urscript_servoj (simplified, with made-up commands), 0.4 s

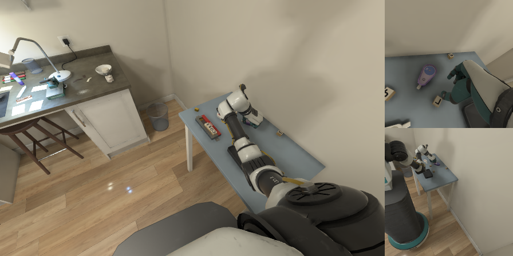R joints 25 24 73 -18 -104 115, 441 -532 918, 18 -14 -97, -58 -81 0, 23, tips 15 20 124, 15 73 126, 6 43 74, -10 40 66, -21 39 60. Torso joints 421. Base. Head -23 50. Camera 65 -35 1519, 59 -25 -77, -39 -92 0
servoj([0.4319, 0.4147, 1.2692, -0.3137, -1.8138, 2.0064])
rq_move(195)
set_thumb([0.015, 0.020, 0.124])
set_index([0.015, 0.073, 0.126])
set_middle([0.006, 0.043, 0.074])
set_ring([-0.010, 0.040, 0.066])
set_little([-0.021, 0.039, 0.060])
set_torso([0.421])
set_base([0.000, 0.000, 0.0000])
set_head([-0.4007, 0.8675])

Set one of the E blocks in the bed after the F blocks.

servoj([0.4115, 0.5595, 1.1736, -0.1927, -1.8188, 2.2640])
set_thumb([0.015, 0.021, 0.124])
set_base([0.000, 0.000, -0.0001])
